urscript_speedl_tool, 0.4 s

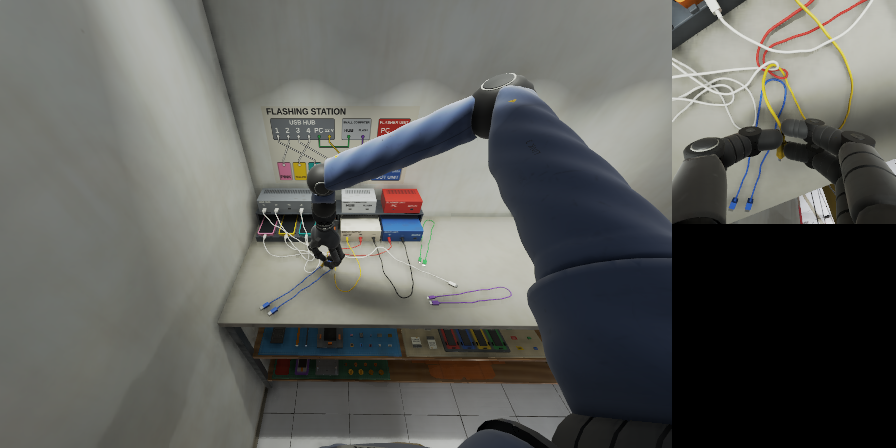R -39 670 567, 0 100 -1, 85 0 -53, 0, tips 0 -13 159, 15 6 160, -15 11 160. Base. Camera 754, 0 65 76, 100 0 0

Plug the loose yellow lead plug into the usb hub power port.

speedl(in_tool([0.052, -0.010, -0.158, 0.00, 0.00, 1.09]), a=5)
rq_move(255)
set_thumb([0.000, 0.009, -0.003])
set_index([0.000, -0.006, -0.004])
set_middle([0.000, -0.005, -0.003])
set_base([0.000, 0.000, 0.000])
